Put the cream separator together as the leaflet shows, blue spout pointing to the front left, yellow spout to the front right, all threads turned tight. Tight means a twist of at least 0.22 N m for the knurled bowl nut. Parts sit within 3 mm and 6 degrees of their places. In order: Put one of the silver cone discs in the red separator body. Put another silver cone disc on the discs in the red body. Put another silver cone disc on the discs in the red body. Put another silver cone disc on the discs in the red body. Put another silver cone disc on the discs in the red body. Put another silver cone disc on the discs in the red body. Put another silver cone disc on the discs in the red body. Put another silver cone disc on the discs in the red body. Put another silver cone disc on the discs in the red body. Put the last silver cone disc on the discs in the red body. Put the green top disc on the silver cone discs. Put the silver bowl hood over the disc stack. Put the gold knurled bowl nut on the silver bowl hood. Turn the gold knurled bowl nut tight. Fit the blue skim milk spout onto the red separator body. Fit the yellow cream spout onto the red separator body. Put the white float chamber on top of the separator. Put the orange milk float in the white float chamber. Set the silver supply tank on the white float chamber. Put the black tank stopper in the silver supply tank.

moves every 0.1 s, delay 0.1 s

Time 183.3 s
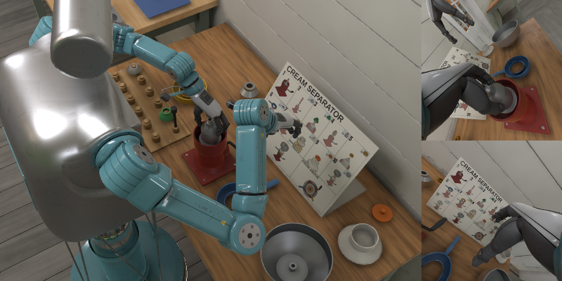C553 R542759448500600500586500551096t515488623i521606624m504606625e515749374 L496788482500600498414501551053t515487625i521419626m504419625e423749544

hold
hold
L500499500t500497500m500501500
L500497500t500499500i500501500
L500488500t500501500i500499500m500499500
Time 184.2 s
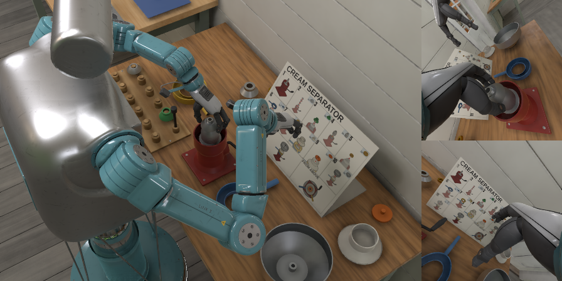C553 R542759448500600500586500551096t515488623i521606624m504606625e515749374 L495776483501600498414501551059t515490625i521416626m504417625e425745546

L481479527500498501500
L474494537500497500500
L470507541500497500500
L469516543500497500500
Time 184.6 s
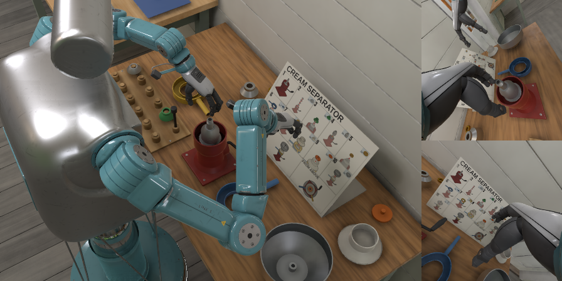C553 R542759448500600500586500551096t515488623i521606624m504606625e515749374 L485773497501600498412501547063t515492625i521414626m504414625e410740555

L470519543500497500500
L470521543500497500500
L470521543500497500500
L470521543500497500500
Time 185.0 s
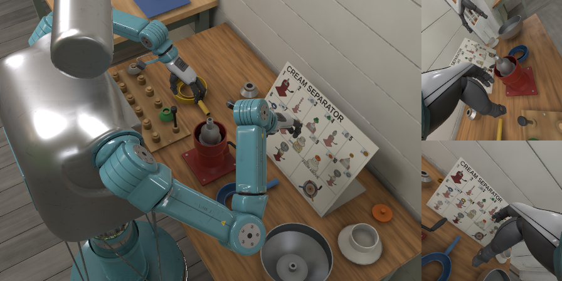C553 R542759448500600500586500551096t515488623i521606624m504606625e515749374 L474780513501600498410502544064t515492625i521414626m504414625e387733560

L470520543500497500500
L469520543501497501500
L469521543501497501500
L470521543500497500500
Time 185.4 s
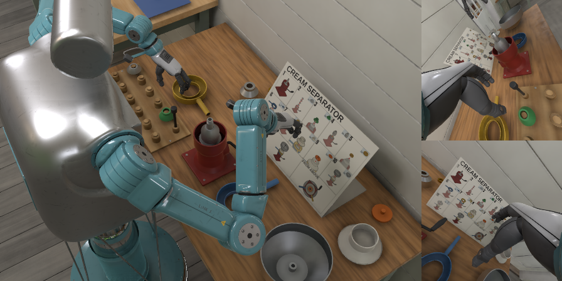C553 R542759448500600500586500551096t515488623i521606624m504606625e515749374 L460789533501600499408501540064t515493625i521414626m504414625e371721560

L470520543500497500500
L470520543500497500500
L469521543500497500500
L469521543501497500500
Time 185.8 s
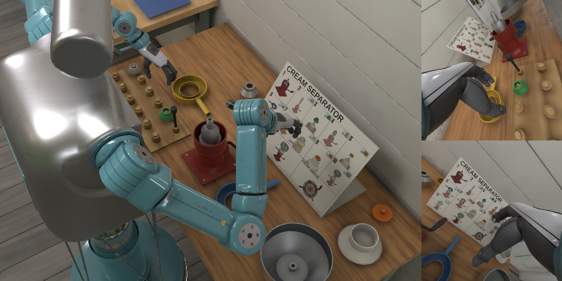C553 R542759448500600500586500551096t515488623i521606624m504606625e515749374 L449797549501600498407502536064t515493625i521414626m504414625e364714559

L470520543501497500500
L470520543501497500500
L470520543500497500500
L470520543500497500500
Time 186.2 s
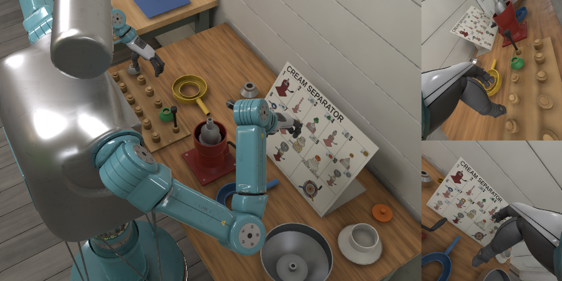C553 R542759448500600500586500551096t515488623i521606624m504606625e515749374 L436806567501600499405502531064t515493625i521414626m504414625e362713558

L470520542
L473522538501498500500
L477525532501497500500
L484527522
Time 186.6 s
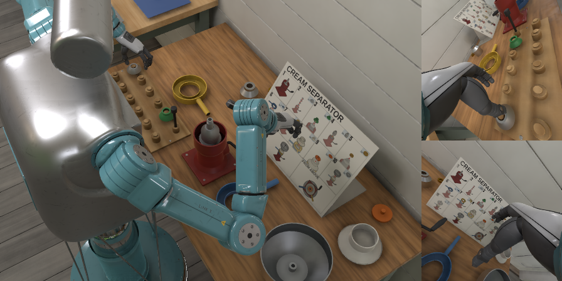C553 R542759448500600500586500551096t515488623i521606624m504606625e515749374 L424815584502600499404502528064t515493625i521414626m504414625e364721558

L492527512
L497522504
L499515501
L500508500
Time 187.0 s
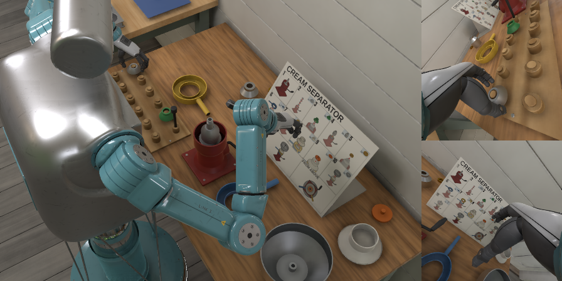C553 R542759448500600500586500551096t515488623i521606624m504606625e515749374 L420825589502600499404502527064t515493625i521414626m504414625e368730556

hold
hold
hold
Lt500495500i500504500m500505500
hold
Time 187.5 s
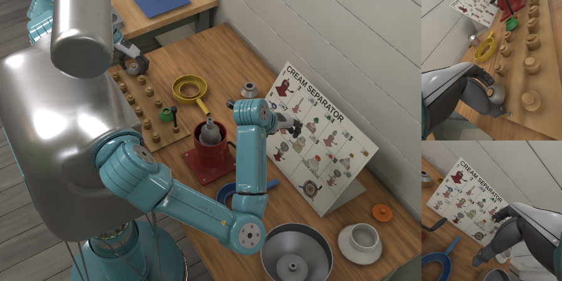C553 R542759448500600500586500551096t515488623i521606624m504606625e515749374 L420826589502600500404502527063t515492625i521414626m504414625e368730556

Li500504500m500505500
Lt500496500i500504500m500504500
Lt500499500i500501500m500501500
Lt500497500i500501500
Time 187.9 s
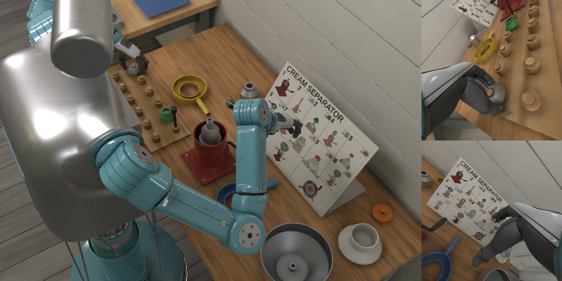C553 R542759448500600500586500551096t515488623i521606624m504606625e515749374 L420826589502600500404502527054t515489625i521419626m504419625e368730556

L500494500t500496500i500502500m500501500
L500483500
L503473496m500502500
L508469489t500496499
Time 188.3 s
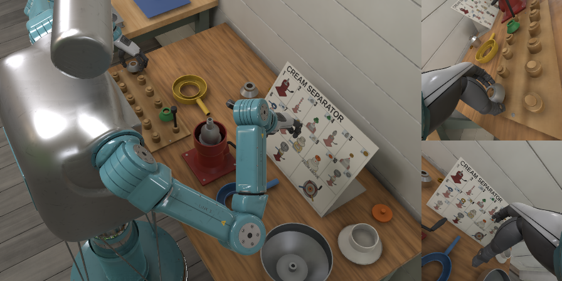C553 R542759448500600500586500551096t515488623i521606624m504606625e515749374 L421820588502600500404502527054t515488625i521419626m504419626e365724557

L515471479500502500500
L522475468500503500500
L528478460499503500500
L530480457499503499500
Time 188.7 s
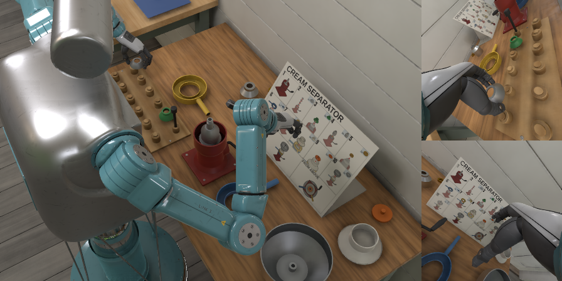C553 R542759448500600500586500551096t515488623i521606624m504606625e515749374 L429809576501600500404501529054t515488624i521419626m504419626e362714558

L531480457500503499500
L531480457500503500500
L531480457499503500500
L530481457499503500500
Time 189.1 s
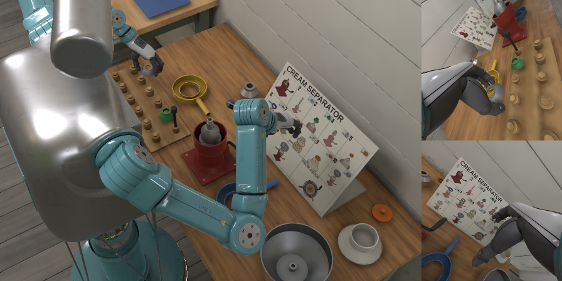C553 R542759448500600500586500551096t515488623i521606624m504606625e515749374 L444799556502600500406502534054t515488624i521419626m504419626e362712558

L530481457499503500500
L531480457500503500500
L531480457500503499500
L531480457499502499500
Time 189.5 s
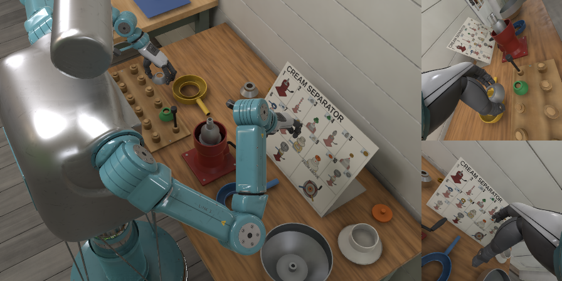C553 R542759448500600500586500551096t515488623i521606624m504606625e515749374 L457791537502600500408502539054t515488624i521419626m504419626e367719559

L530481457499502500500
L530481457500503500500
L530480457500503500500
L531480457500503500500
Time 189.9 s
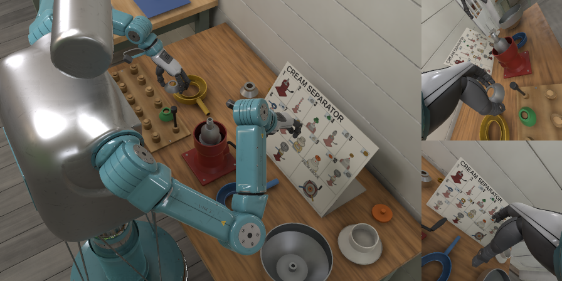C553 R542759448500600500586500551096t515488623i521606624m504606625e515749374 L468784521502600499409502542054t515488624i521419626m504419626e379731559

L531481457500503500500
L530481457500503500500
L530480457500503500500
L530480457500503499500
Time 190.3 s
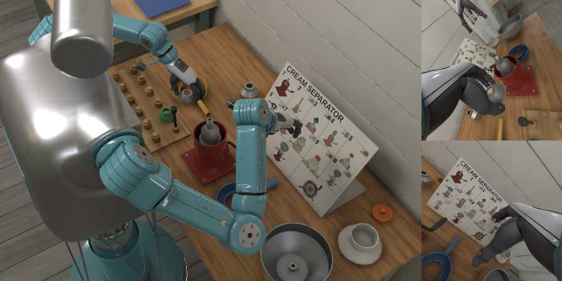C553 R542759448500600500586500551096t515488623i521606624m504606625e515749374 L481775503502600500411502546054t515488624i521419626m504419626e401743555

L530484457499503499500
L530489458500503500500
L526495463500503500500
L519500472
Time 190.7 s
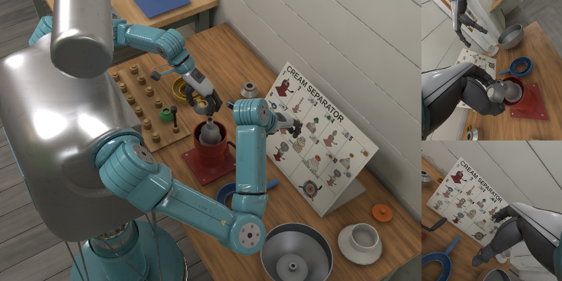C553 R543759448500600500586500551096t515488623i521606624m504606625e515749374 L493771486501600499413502549054t515488624i521419626m504419626e423747546

L511502484500501499500
L505502493
hold
hold
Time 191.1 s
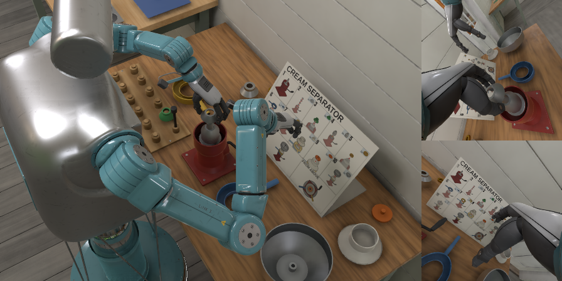C553 R542759448500600500586500551096t515488623i521606624m504606625e515749374 L496771482502600500414502550054t515488624i521419626m504419626e427748543

hold
L499509500
L499519500500500499500
L499524501
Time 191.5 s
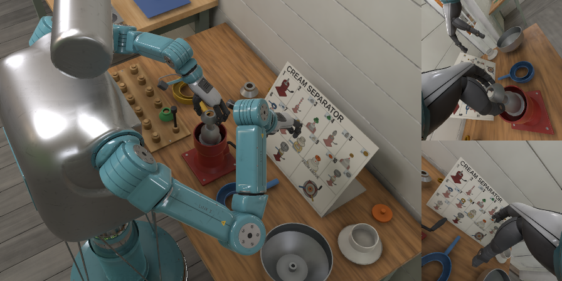C553 R542759448500600500586500551096t515488623i521606624m504606625e515749374 L496776482503600499414503550054t515488624i521419626m504419626e425749542

L499523500500500499500
L500522500
L500520500
L500516500
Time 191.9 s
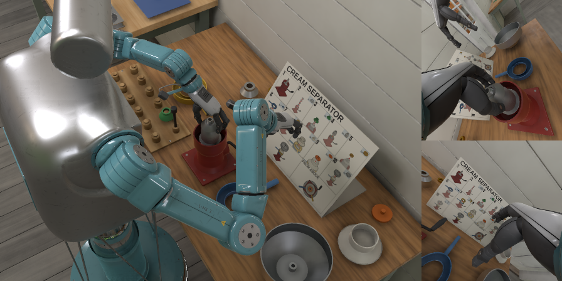C553 R542759448500600500586500551096t515488623i521606624m504606625e515749374 L496785481503600499414503550054t515488624i521419626m504419626e421753541

L500510500
L500505501
hold
L500500500
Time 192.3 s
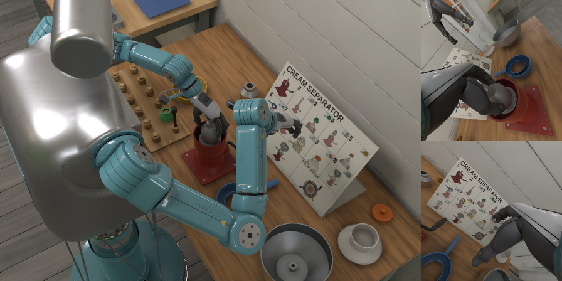C553 R542759448500600500586500551096t515488623i521606624m504606625e515749374 L496787482504600499414503550054t515488624i521419626m504419626e420754541

hold
Lt500497500
Lt500499500i500501500m500501500
L500497500t500501500i500499500m500499500e502496503
L500489500t500501500i500498500m500498500
L499480500t500502500i500498500m500497500
L499472502t500503500i500497500m500497500
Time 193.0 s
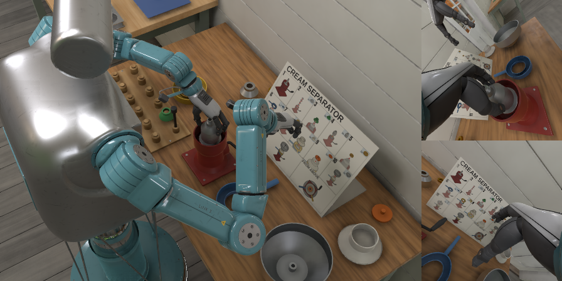C553 R542759448500600500586500551096t515488623i521606624m504606625e515749374 L496781482504600499414503550058t515489624i521417626m504417626e422752542

L496468505t500504500i500496500m500496500
L488472515500498500500
L479481525500496501500
L472495533500495501500
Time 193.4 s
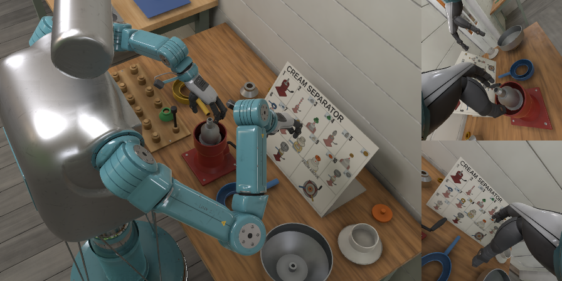C553 R543759448500600500586500551096t515488623i521606624m504606625e515749374 L491772488504600500412504548064t515492624i521414626m504413626e419747548

L469508537500494501500
L468518538500494501500
L469524537500494501500
L470526536500495501500
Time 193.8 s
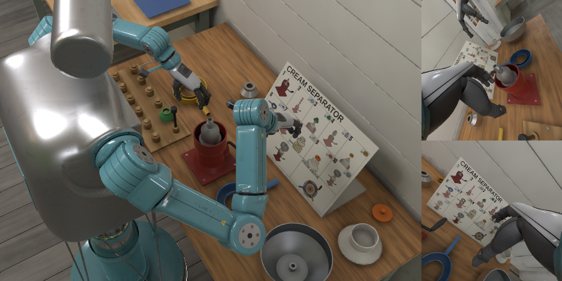C553 R542759448500600500586500551096t515488623i521606624m504606625e515749374 L478778503503600500408503540064t515493624i521414626m504413626e397743555

L470525536500494500500
L469525535500494500500
L470525535500495501500
L471526535500495501500
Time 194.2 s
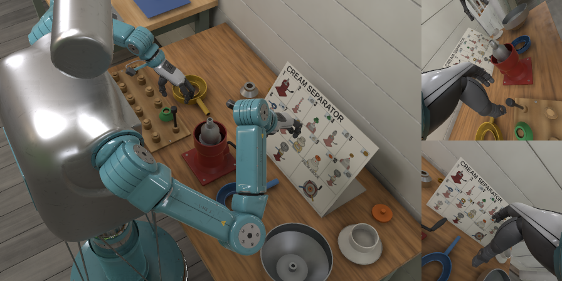C553 R542759448500600500586500551096t515488623i521606624m504606625e515749374 L465788518502600500406502533064t515493624i521414626m504413626e377733558

L472527533500495501500
L478530525500496500500
L486532517500497500500
L494534508
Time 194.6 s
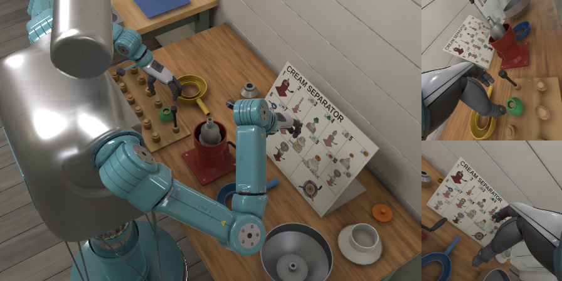C553 R542759448500600500586500551096t515488623i521606624m504606625e515749374 L456801529502600499404502527064t515493624i521414626m504413626e368727557

L498533503
L500529500
L500523500
L500514500
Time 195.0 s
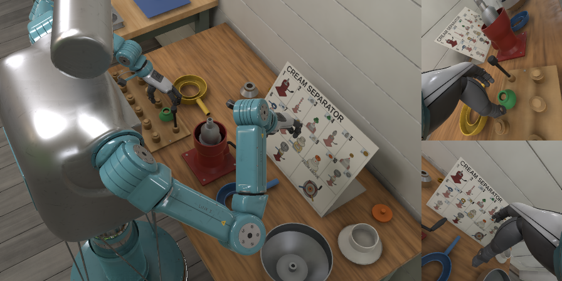C553 R542759448500600500586500551096t515488623i521606624m504606625e515749374 L455813530502600499404502527064t515493624i521414626m504413626e369734555

hold
hold
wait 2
L501503498t501495501i500501500m500503500
L501507497t501493501i500507500m500508500
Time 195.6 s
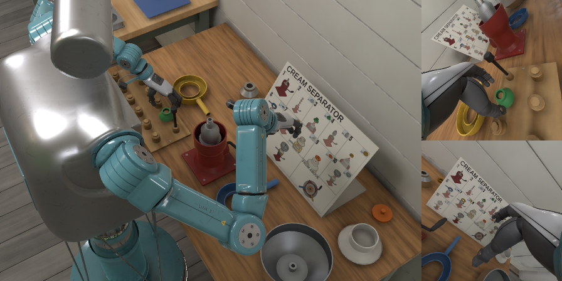C553 R542759448500600500586500551096t515488623i521606624m504606625e515749374 L455814530502600500404502527064t515493624i521414626m504413626e370735555

L502510497t500494500i500510499m500511499
L502510498t500496500i500505500m500505500
L501510499t500497500i500504500m500504500
L500509500t500497500
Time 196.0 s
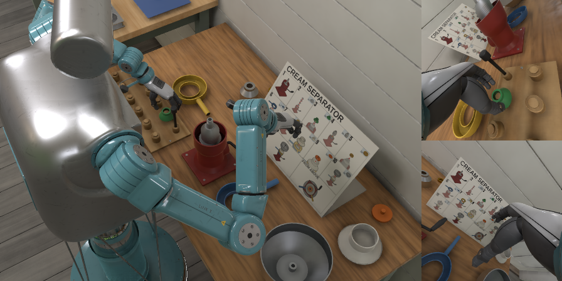C553 R542759448500600500586500551096t515488623i521606624m504606625e515749374 L456818529502600500404502527049t515486625i521422626m504423625e371738554

Lt500501500i500501500m500501500
L500502500t500494499i500505499m500503499
Lt500498500i500501500m501500500
Lt500494500i500504500m500502500
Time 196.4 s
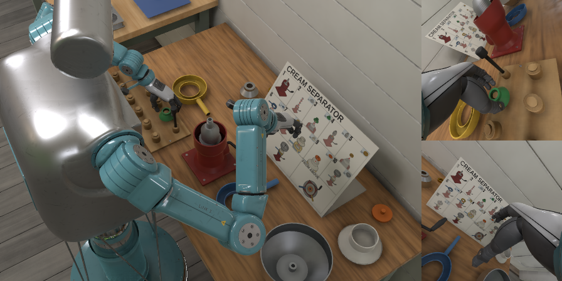C553 R542759448500600500586500551096t515488623i521606624m504606625e515749374 L456820529502600500404502527041t515482624i521426625m504426625e371739553

Lt500498500i500502500m500502500
Lt500493500i500505500m500508500
Lt500496500i500505500m500505500
Lt500496500i500505500m500505500
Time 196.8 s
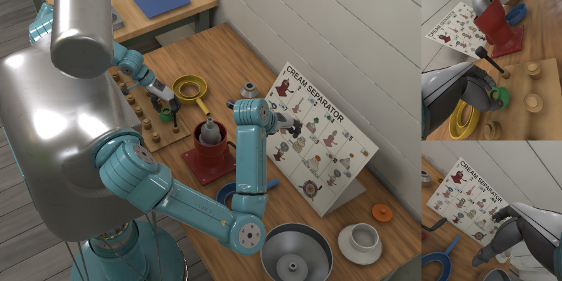C553 R542759448500600500586500551096t515488623i521606624m504606625e515749374 L456820529502600500404502527029t516476624i521432625m504431625e371739553

Lt500496500i500505500m500504500
Lt500495500m500501500
Lt500497499i500501499
Lt500495498i500502499m500501499
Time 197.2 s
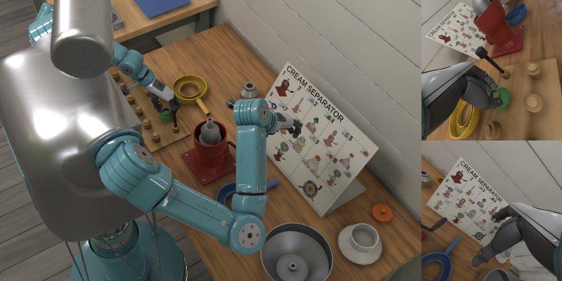C553 R542759448500600500586500551096t515488623i521606624m504606625e515749374 L456820529502600500404502527027t516474625i521434625m504432626e371739553

L500498500m500502499
L500489500t500494499i500504499m500504499
L500478500
L500469500
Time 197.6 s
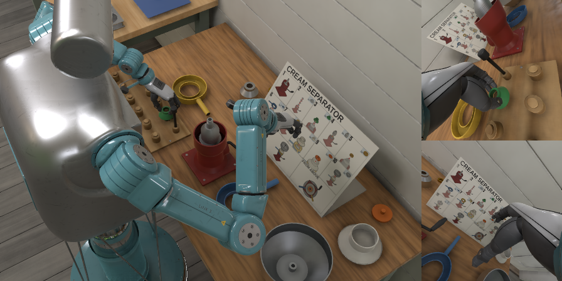C553 R542759448500600500586500551096t515488623i521606624m504606625e515749374 L456816529502600500404502527026t516474624i522435625m504433625e370736554

L500465500
L500464500
L501465500
L504465499
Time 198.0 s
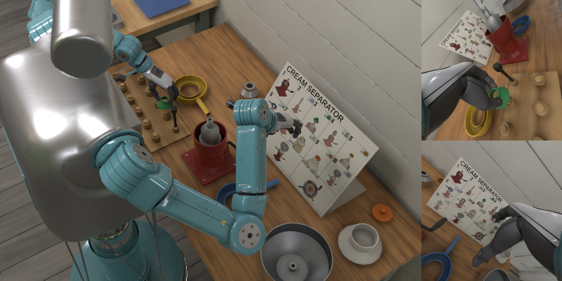C553 R542759448500600500586500551096t515488623i521606624m504606625e515749374 L456801529502600500404502527026t516474624i522435625m504433625e368728557

L509466498
L520469494
L533473490e527517503
L541476485
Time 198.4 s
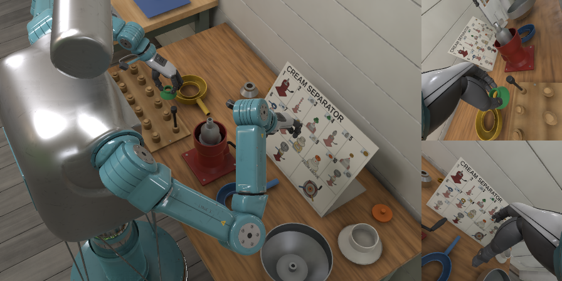C553 R542759448500600500586500551096t515488623i521606624m504606625e515749374 L464788526502600500404502527026t516474624i522435625m504433625e374729559

L544477480
L543477475
L540476471
L535476465
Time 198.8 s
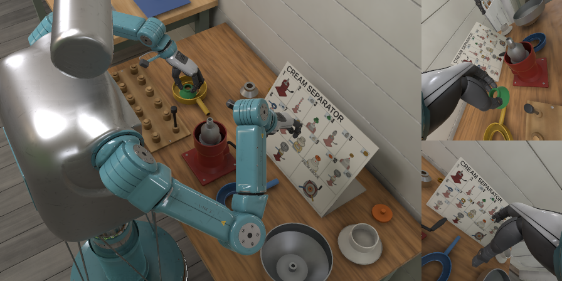C553 R542759448500600500586500551096t515488623i521606624m504606625e515749374 L482778516502600499404502527026t516474624i522435625m504433625e395740557

L531476461
L525477457
L520479455
L515484453
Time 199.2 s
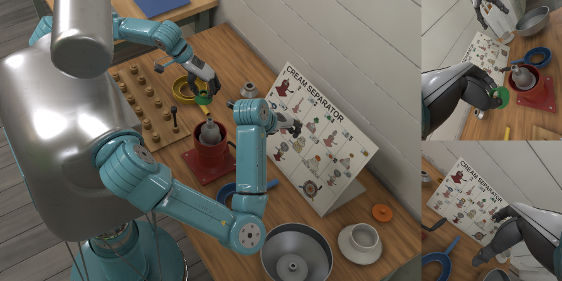C553 R542759448500600500586500551096t515488623i521606624m504606625e515749374 L494767496502600500404502526026t516474624i522435625m504433625e417745550

L511490454
L506495462
L503498473
L501499486
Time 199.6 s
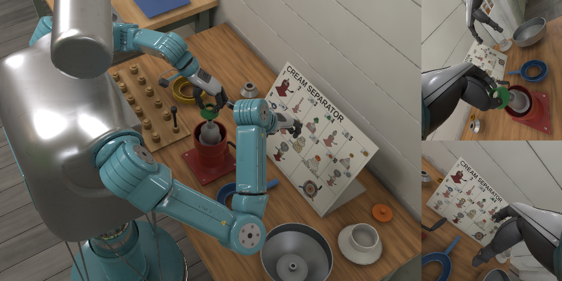C553 R542759448500600500586500551096t515488623i521606624m504606625e515749374 L496765483502600500404502526026t516474624i522435625m504433625e430747541

L500500495
hold
hold
L500509500501500500500
L500518499503500500500
